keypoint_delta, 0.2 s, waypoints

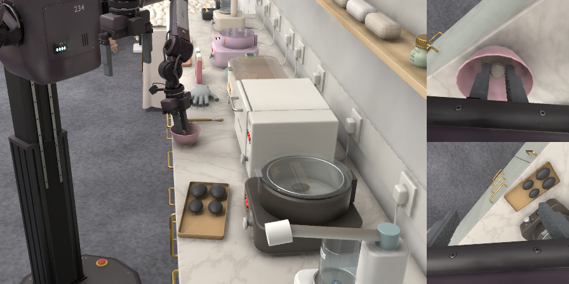R -192 424 1224, 0 100 0, 64 0 77, 110. L -95 821 1700, 19 97 -12, 57 -1 82, 21. Camera 865, 1 45 89, 100 -1 0

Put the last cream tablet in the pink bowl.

R499500500501500500501500500 L499510500496500492506499507
